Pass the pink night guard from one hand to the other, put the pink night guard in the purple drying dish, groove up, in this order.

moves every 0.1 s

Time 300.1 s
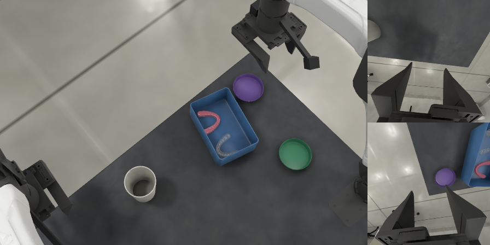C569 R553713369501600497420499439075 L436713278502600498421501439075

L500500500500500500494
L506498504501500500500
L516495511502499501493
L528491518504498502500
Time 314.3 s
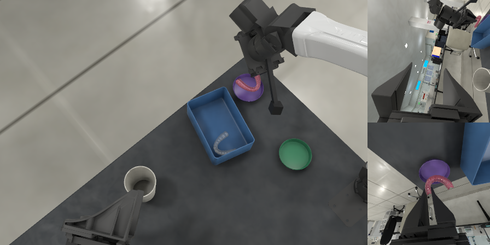C569 R542727369487593535406500467012 L477683293522485596507599513075

hold
R504509500500500501500
R505515499501500502500
R505519498501500503500
R502517499502500504500
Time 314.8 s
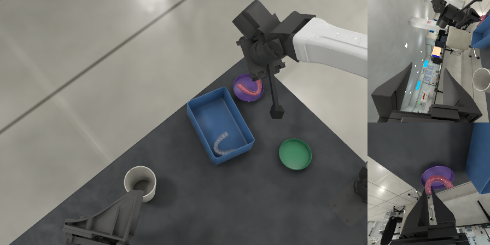C569 R544731368487593535405499467012 L477683293522485596507599513075

R500515501
R500513501
R500510501
R500509500
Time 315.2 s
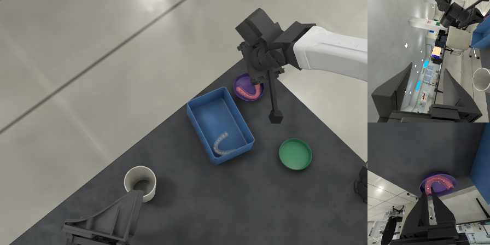C569 R544736368483591538406496467012 L477683293522485596507599513075

hold
R502508499
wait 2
R502507498498500500510
R502508498498500500506
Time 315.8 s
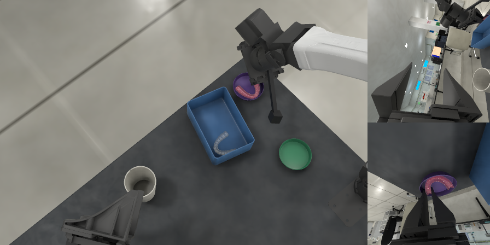C569 R543737369482591538406495467021 L477683293522485596507599513075

hold
hold
R503503497
R503495497
R505481495
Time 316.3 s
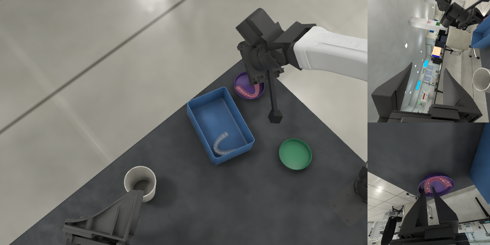C569 R544736369483591538406495468018 L477683293522485596507599513075

R506464494
R508455494501500501532
R509457491
R511468489500500501540
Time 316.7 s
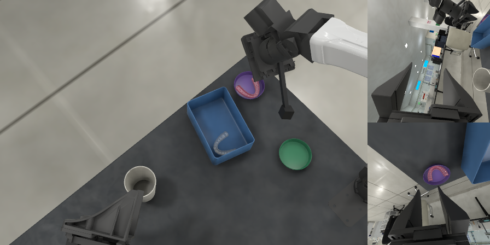C569 R547722365483591537406496468050 L477683293522485596507599513075

R510480489500500500525
R507488492
R504493497
hold
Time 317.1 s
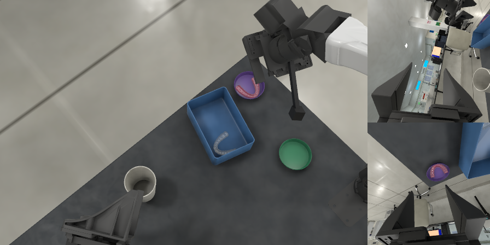C569 R549717362483591537406496467075 L477683293522485596507599513075

hold
hold
hold
hold
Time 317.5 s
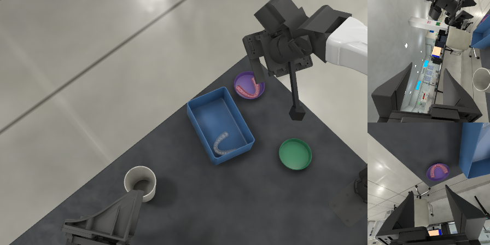C569 R549717362483591537406496467075 L477683293522485596507599513075

hold
hold
hold
hold
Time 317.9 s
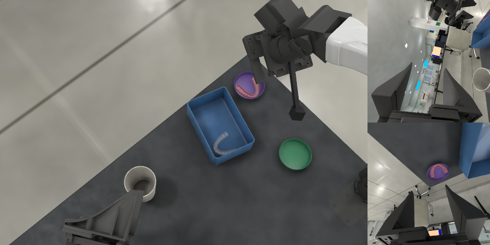C569 R549717362483591537406496467075 L477683293522485596507599513075

done
